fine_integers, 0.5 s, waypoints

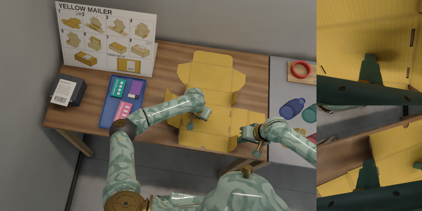R 417 -129 57, -1 36 -93, 1 93 36, 0. L 509 42 16, 7 -23 -97, 39 90 -18, 0. Base. Camera 87 168 1179, 36 5 -93, 15 -99 1
41686,-12943,5667,-203,-30791,-5729,0,50946,4153,1612,5845,29523,-3218,0,0,0,0

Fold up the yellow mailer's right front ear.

41866,-7597,4473,-254,-30737,-6140,22,50812,4149,481,5777,29610,-3175,0,-4,-10,0
